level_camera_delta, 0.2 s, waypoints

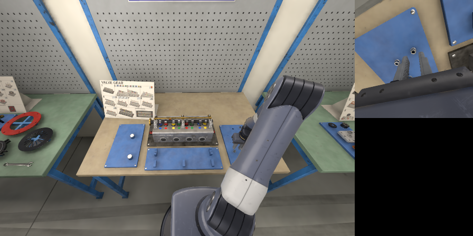R 378 723 399, -1 100 -1, -99 -1 12, 24. Base. Head 0 48. Camera 778, 0 74 67, 100 0 0

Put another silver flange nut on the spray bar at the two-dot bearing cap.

R503502499500499499500 B500500500 E500500
